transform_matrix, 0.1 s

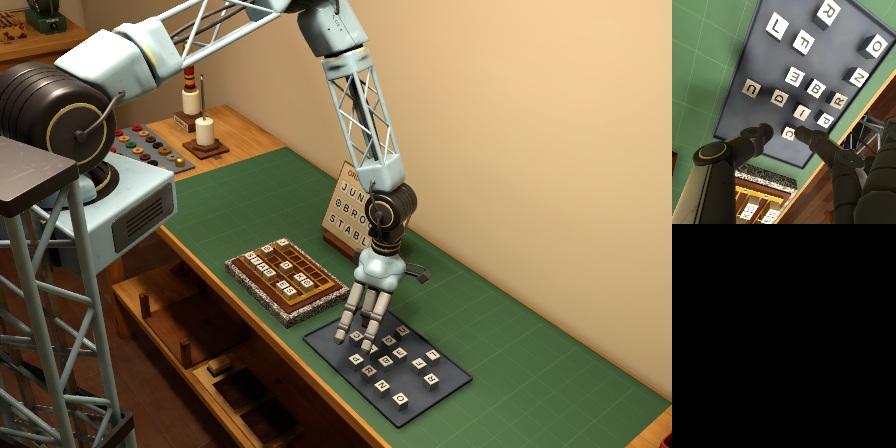R 504 -365 93, -5 0 -100, -100 0 5, 28, tips 0 -27 176, 30 125 157, 0 24 178, -30 122 160. Camera -579 -743 1094, 76 34 -56, 44 -90 5
matrix: -0.005 -0.999 -0.049 0.504 -1.000 0.005 0.004 -0.365 -0.004 0.049 -0.999 0.093; gripper: 0.028; thumb: 0.000 -0.027 0.176; index: 0.030 0.125 0.157; middle: 0.000 0.024 0.178; ring: -0.030 0.122 0.160

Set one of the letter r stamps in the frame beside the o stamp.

matrix: -0.204 -0.978 -0.041 0.482 -0.979 0.204 0.008 -0.427 0.001 0.042 -0.999 0.085; gripper: 0.027; thumb: 0.000 -0.027 0.175; index: 0.030 0.124 0.157; ring: -0.030 0.126 0.156
